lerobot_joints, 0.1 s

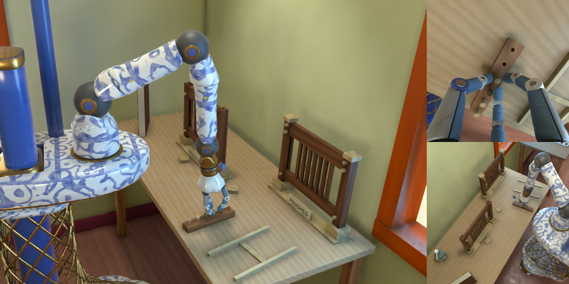R joints 18 54 4 123 3 -4 57, 430 -82 751, 14 2 -99, 25 -97 2, 22, tips 0 -19 147, 17 9 147, -16 9 147. Torso joints 591. Base. Camera -12 -1296 1635, 30 85 -44, 95 -32 4
{"j1.pos": 18.4, "j2.pos": 53.8, "j3.pos": 4.2, "j4.pos": 123.3, "j5.pos": 2.7, "j6.pos": -4.4, "j7.pos": 56.7, "grip.pos": 16, "thumb_x.pos": 0.0, "thumb_y.pos": -19.2, "thumb_z.pos": 146.9, "index_x.pos": 16.6, "index_y.pos": 9.3, "index_z.pos": 146.9, "middle_x.pos": -16.4, "middle_y.pos": 9.3, "middle_z.pos": 146.7, "t1.pos": 590.7, "forward.pos": 0.0, "left.pos": 0.0, "turn_left.pos": 0.0}

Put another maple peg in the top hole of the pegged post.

{"j1.pos": 18.4, "j2.pos": 55.1, "j3.pos": 4.1, "j4.pos": 122.8, "j5.pos": 2.7, "j6.pos": -5.2, "j7.pos": 56.6, "grip.pos": 16, "thumb_x.pos": 0.0, "thumb_y.pos": -19.3, "thumb_z.pos": 146.9, "index_x.pos": 16.8, "index_y.pos": 9.5, "index_z.pos": 147.0, "middle_x.pos": -16.6, "middle_y.pos": 9.0, "middle_z.pos": 147.0, "t1.pos": 590.8, "forward.pos": 0.1, "left.pos": 0.0, "turn_left.pos": 0.0}
